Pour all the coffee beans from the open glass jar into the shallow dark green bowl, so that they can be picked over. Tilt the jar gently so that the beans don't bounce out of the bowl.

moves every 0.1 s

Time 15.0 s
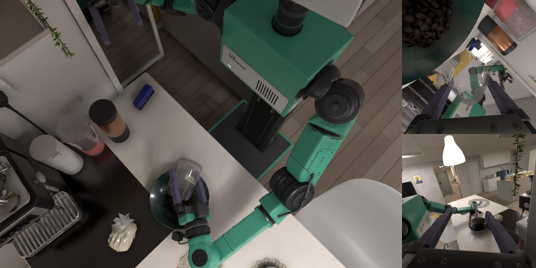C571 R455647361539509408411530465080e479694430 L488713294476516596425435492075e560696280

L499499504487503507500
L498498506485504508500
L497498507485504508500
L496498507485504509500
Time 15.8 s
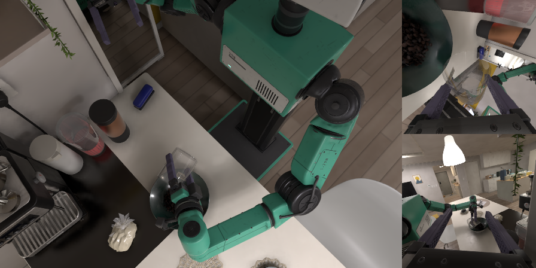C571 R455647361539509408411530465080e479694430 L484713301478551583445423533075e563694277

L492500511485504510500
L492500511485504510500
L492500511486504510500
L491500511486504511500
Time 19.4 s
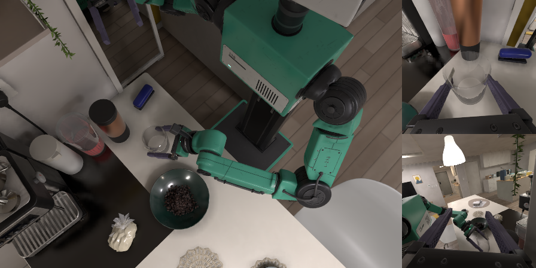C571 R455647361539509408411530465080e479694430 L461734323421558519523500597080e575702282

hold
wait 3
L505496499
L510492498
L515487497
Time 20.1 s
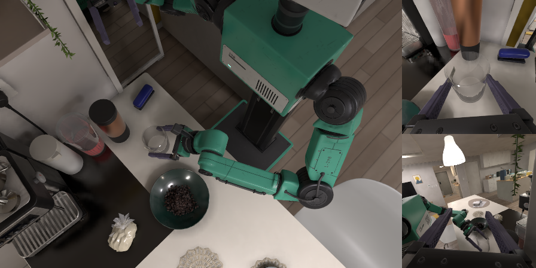C571 R455647361539509408411530465080e479694430 L463732322421558519523499597080e577701281

L518482496
L522476495
L525471494
L527464494
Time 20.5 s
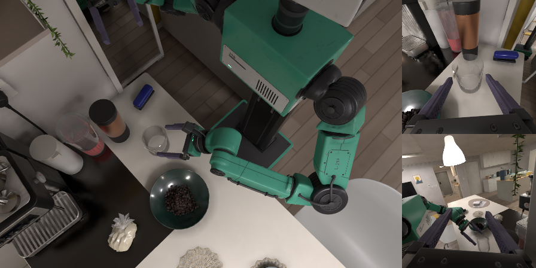C571 R455647361539509408411530465080e479694430 L472723320421558519523500597080e584697277

L527458493
L523457494
L519461496
L513470497
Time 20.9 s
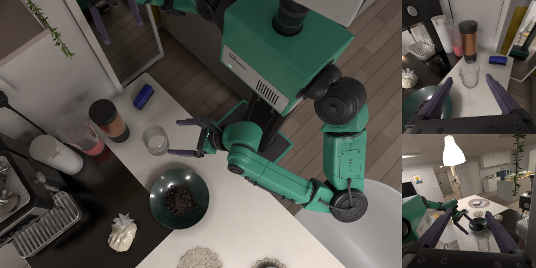C571 R455647361539509408411530465080e479694430 L481706318421558519523500597080e590690272

L508480498
L503490499
hold
L501499500
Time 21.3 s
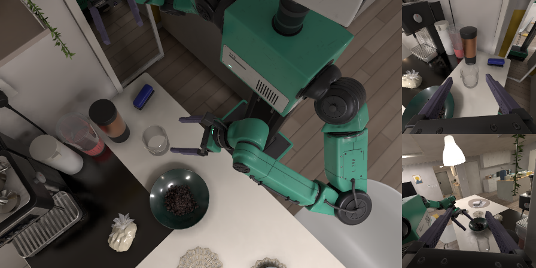C571 R455647361539509408411530465080e479694430 L483701317421558519523499597080e590688270

hold
hold
hold
hold
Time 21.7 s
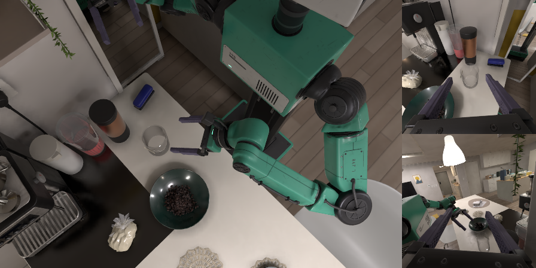C571 R455647361539509408411530465080e479694430 L483701317421558519523499597080e590688270

hold
hold
hold
hold
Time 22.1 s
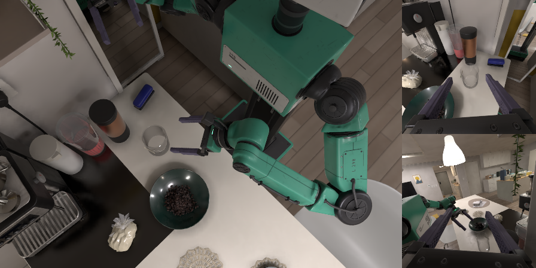C571 R455647361539509408411530465080e479694430 L483701317421558519523499597080e590688270

done
